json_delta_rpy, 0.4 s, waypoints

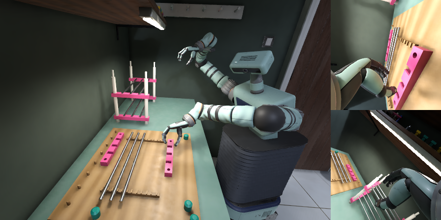R 534 -171 386, 42 8 -91, 89 16 42, 43, tips 9 10 104, 18 66 105, 3 66 105. L 678 172 76, 33 52 -79, -94 26 -22, 36, tips 13 -15 104, 18 -64 105, 4 -64 105. Base. Camera 833 730 512, -19 -88 -42, -98 20 4

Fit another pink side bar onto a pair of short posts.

{"right": {"position": {"x": 1.1, "y": -0.1, "z": -0.1}, "thumb": {"thumb_x": 0.1, "thumb_y": -0.2, "thumb_z": 0.0}, "index": {"index_x": 0.0, "index_y": 0.1, "index_z": 0.0}, "middle": {"middle_x": 0.0, "middle_y": -0.8, "middle_z": 0.2}}, "left": {"position": {"x": 0.7, "y": -1.4, "z": -50.2}, "rotation": {"roll": 0.4, "pitch": -0.4, "yaw": 0.0}, "thumb": {"thumb_x": 0.0, "thumb_y": 0.8, "thumb_z": -0.2}, "index": {"index_x": 0.0, "index_y": -0.1, "index_z": 0.0}, "middle": {"middle_x": 0.0, "middle_y": 0.5, "middle_z": 0.3}}, "base": {"forward": 0.1, "left": 0.0, "turn_left": 0.0}}
